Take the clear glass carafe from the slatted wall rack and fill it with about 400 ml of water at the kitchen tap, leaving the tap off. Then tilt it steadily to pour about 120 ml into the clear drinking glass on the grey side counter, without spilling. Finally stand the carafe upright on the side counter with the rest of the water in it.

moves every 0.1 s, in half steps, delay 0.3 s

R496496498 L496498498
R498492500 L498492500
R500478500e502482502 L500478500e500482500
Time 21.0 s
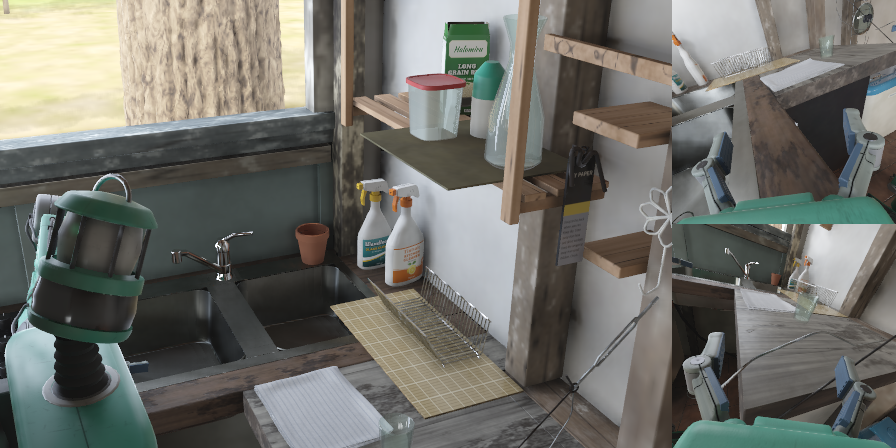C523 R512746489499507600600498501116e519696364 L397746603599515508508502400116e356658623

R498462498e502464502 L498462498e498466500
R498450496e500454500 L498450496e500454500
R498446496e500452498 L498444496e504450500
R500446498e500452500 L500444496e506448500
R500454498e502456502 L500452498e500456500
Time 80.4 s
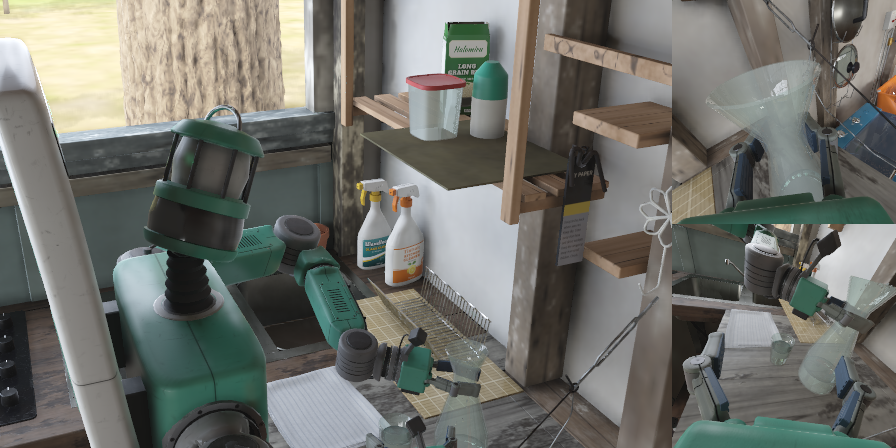C523 R531711517486517598599500514116e547669387 L562707548597515483483502402037e476677632

hold
hold
hold
hold
hold
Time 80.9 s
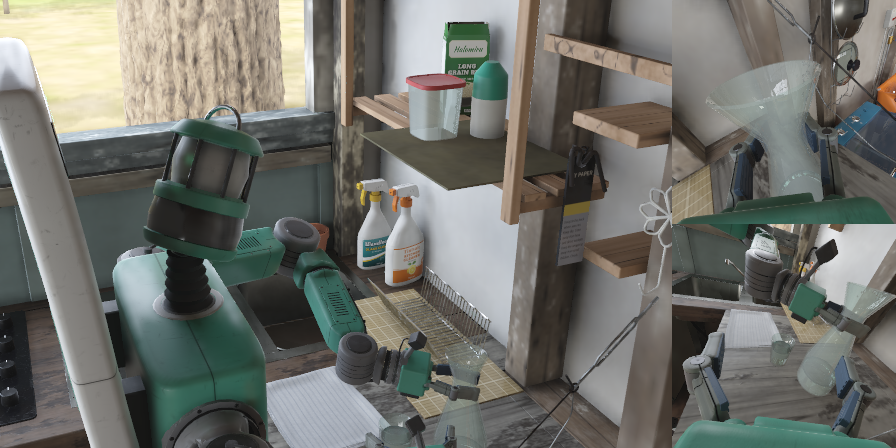C523 R531711517486518598599500514116e547669387 L562709548597516483483501402037e475678632

L496498500498500500540
L496498502498500500540
L496498502498500500540
L498498502498500500540
L498498502498500500540
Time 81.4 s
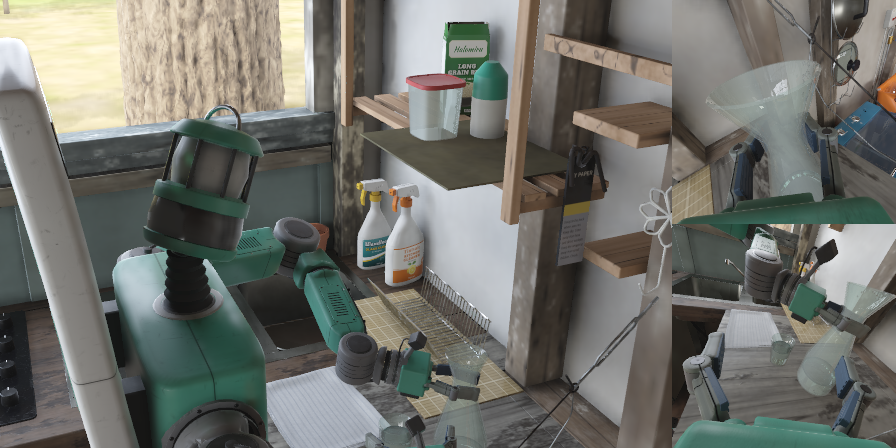C523 R531711517486518598599500514116e547669387 L562709548597516483483501402037e475678632

L496498502498500500525
hold
hold
hold
hold
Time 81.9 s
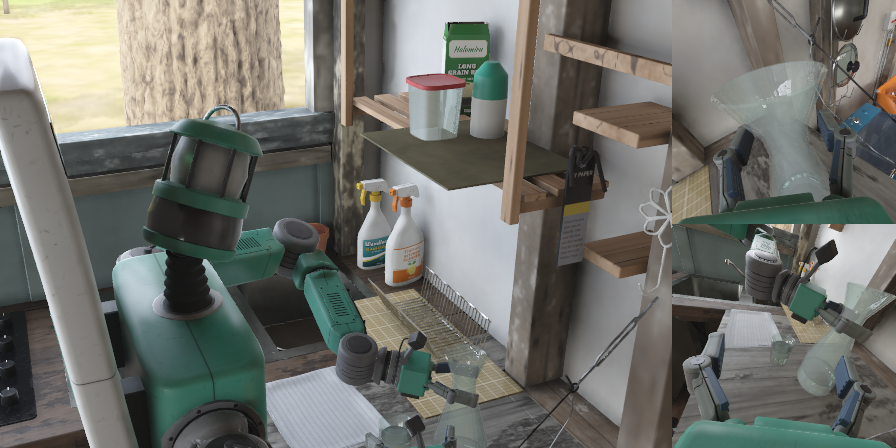C523 R531711517486518598599500514116e547669387 L562709548597515483482500402077e475678632

L494498502
L484498504
L474496504
L464496506
L452498510
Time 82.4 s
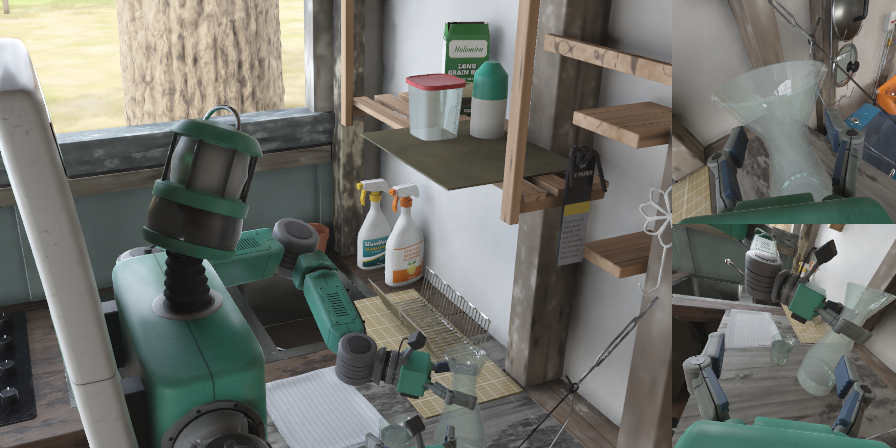C523 R531711517486518598599500514116e547669387 L562709548597515483482500402089e475678632

L440498512
L436496512
L438496512
L446498510
L458498508
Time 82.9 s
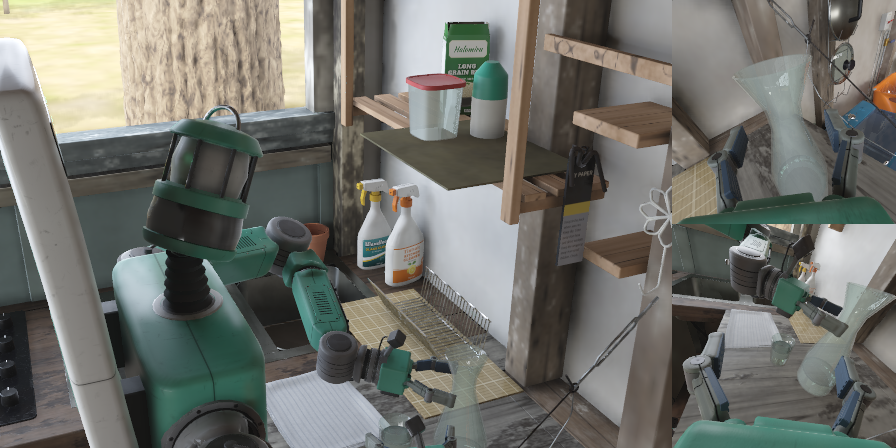C523 R531711517486518598599500514116e547669387 L551709550597515483482500402089e470679636

L472496506
hold
hold
L498498500
hold
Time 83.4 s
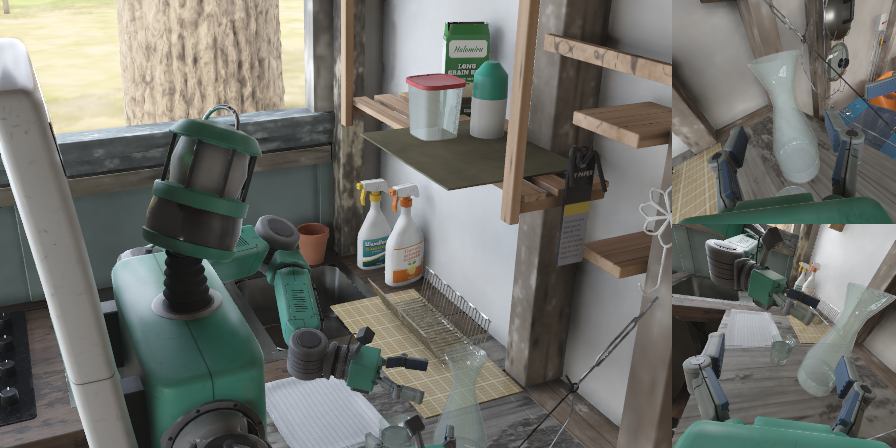C523 R530711517486518598599500514116e547669387 L539709553597515483482500402089e464680641

hold
hold
L496498502
hold
hold
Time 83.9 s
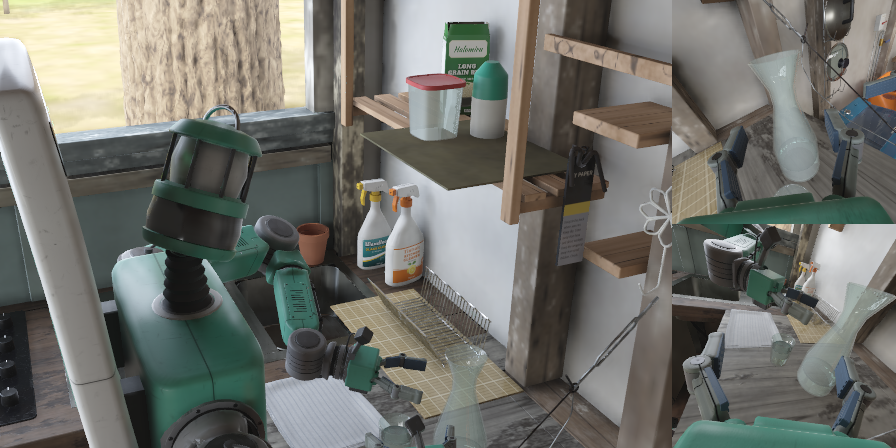C523 R531711517486518598599500514116e547669387 L539709553597515483482500402089e464680641

hold
hold
hold
hold
hold
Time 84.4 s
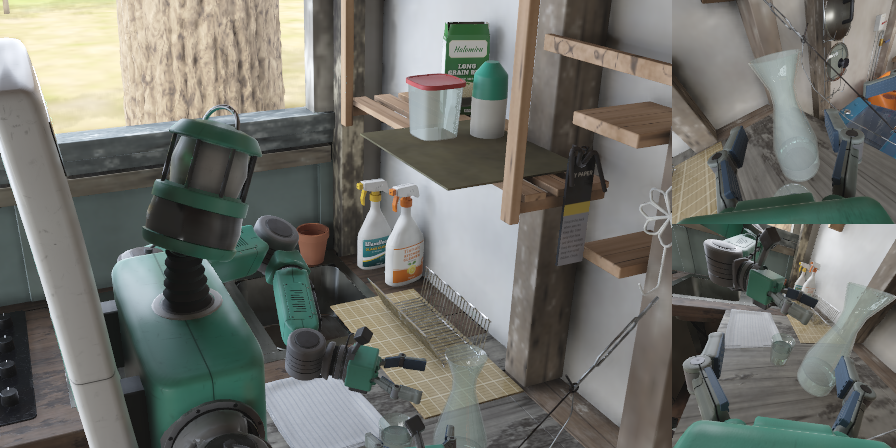C523 R530711517486518598599500514116e547669387 L539709553597515483482500402089e463681641

hold
hold
L498498500
hold
hold
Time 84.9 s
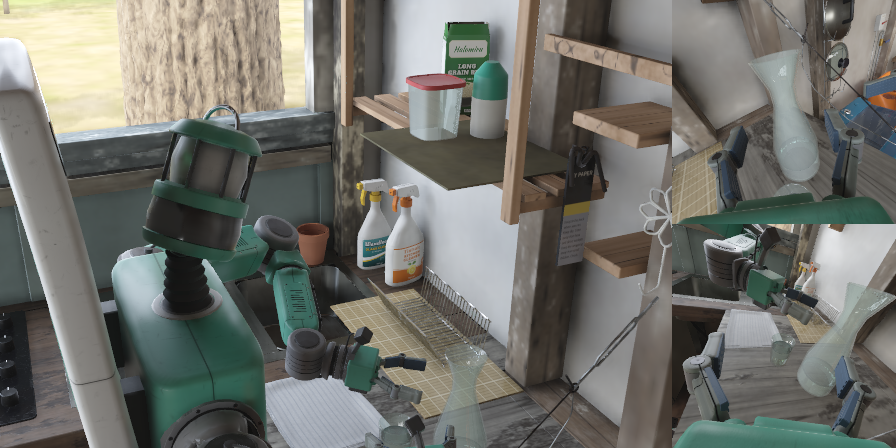C523 R531711517486518598599500514116e547669387 L539709553597515483482500402089e463681641

hold
hold
hold
hold
hold
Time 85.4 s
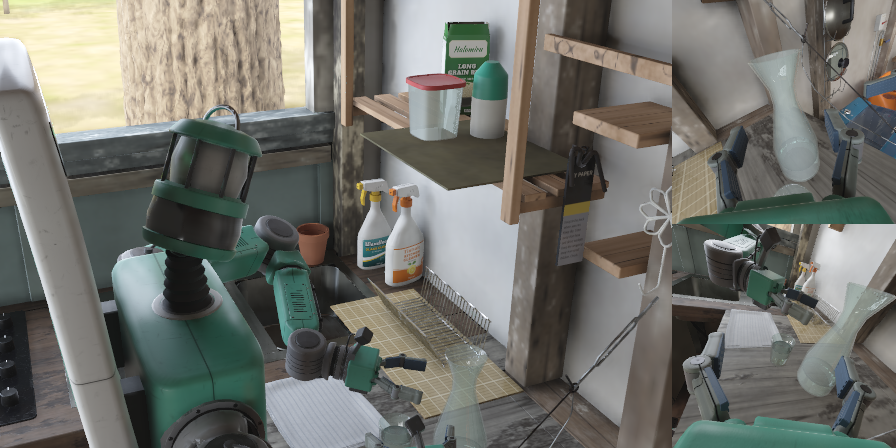C523 R531711517486518598599500514116e547669387 L539709553597515483482500402089e464681641

hold
hold
hold
hold
hold
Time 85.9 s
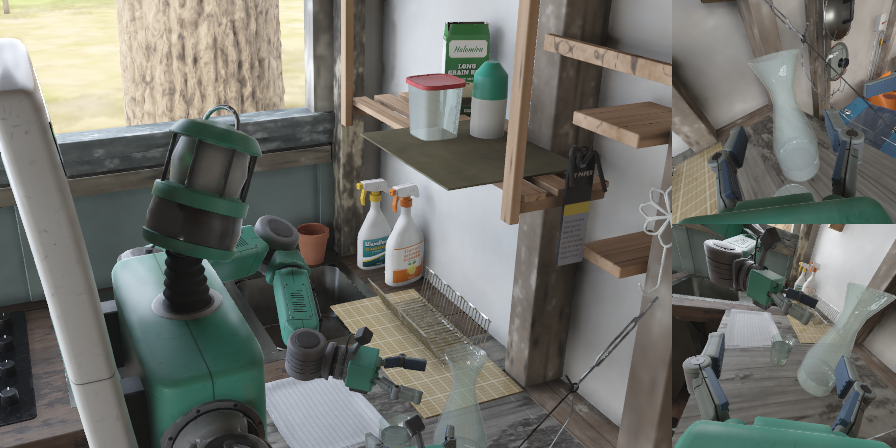C523 R531711517486518598599500514116e547669387 L539709553597515483482500402089e464681641

done
